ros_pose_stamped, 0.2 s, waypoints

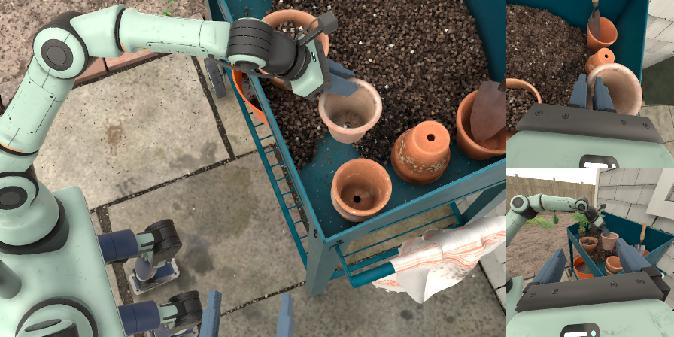R 285 -238 1154, 45 89 -7, 87 -42 24, 94. L 575 75 1026, 69 -23 -69, -19 -97 14, 17. Camera 303 -344 2002, 6 32 -95, 94 -35 -6
right_pose: {position: {x: 0.2848, y: -0.2382, z: 1.1537}, orientation: {x: -0.572, y: -0.456, z: -0.619, w: 0.285}}
right_gripper: {position: 0.0940}
left_pose: {position: {x: 0.5746, y: 0.0750, z: 1.0260}, orientation: {x: 0.917, y: -0.062, z: 0.380, w: 0.099}}
left_gripper: {position: 0.0169}

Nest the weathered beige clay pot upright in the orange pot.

right_pose: {position: {x: 0.2846, y: -0.2384, z: 1.1537}, orientation: {x: -0.572, y: -0.456, z: -0.620, w: 0.286}}
left_pose: {position: {x: 0.5678, y: 0.0300, z: 1.0271}, orientation: {x: 0.916, y: -0.063, z: 0.383, w: 0.102}}
left_gripper: {position: 0.0000}
